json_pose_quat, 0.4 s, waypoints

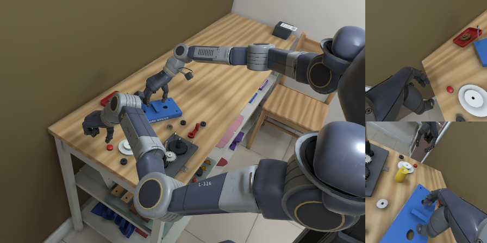R 630 -294 66, 0 1 -100, 58 82 0, 56, tips 15 11 124, 24 82 125, 6 82 125, -10 40 66, -21 39 60. L 664 21 105, 0 0 -100, -100 9 0, 39, tips 15 -20 124, 24 -73 125, 6 -74 125, -10 -40 66, -22 -39 59. Base. Camera 212 556 820, 24 -71 -66, -89 -43 15
{"right": {"position": [0.630, -0.294, 0.066], "rotation": [0.003, -0.303, -0.953, -0.002], "gripper": 0.056, "thumb": [0.015, 0.011, 0.124], "index": [0.024, 0.082, 0.125], "middle": [0.006, 0.082, 0.125], "ring": [-0.010, 0.040, 0.066], "little": [-0.021, 0.039, 0.060]}, "left": {"position": [0.664, 0.021, 0.105], "rotation": [0.000, 0.674, -0.739, 0.000], "gripper": 0.039, "thumb": [0.015, -0.020, 0.124], "index": [0.024, -0.073, 0.125], "middle": [0.006, -0.074, 0.125], "ring": [-0.010, -0.040, 0.066], "little": [-0.022, -0.039, 0.059]}, "base": [0.000, 0.000, 0.000]}

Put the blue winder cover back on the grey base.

{"right": {"position": [0.630, -0.295, 0.064], "rotation": [0.000, -0.304, -0.953, 0.000], "gripper": 0.049, "thumb": [0.015, 0.017, 0.124], "index": [0.024, 0.076, 0.126], "middle": [0.006, 0.076, 0.125]}, "left": {"position": [0.663, 0.021, 0.106], "gripper": 0.038, "middle": [0.006, -0.074, 0.126], "ring": [-0.010, -0.040, 0.065], "little": [-0.021, -0.039, 0.059]}}
